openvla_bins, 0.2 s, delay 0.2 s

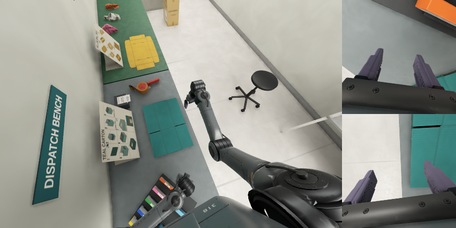R 156 -74 867, 0 42 91, -91 38 -17, 94. L 83 432 772, 4 34 94, -90 -40 18, 61. Base. Head -25 65. Camera 967, 0 -41 -91

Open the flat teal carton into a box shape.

128 128 128 128 128 128 255 128 128 128 128 128 128 166 137 110 151 128 128
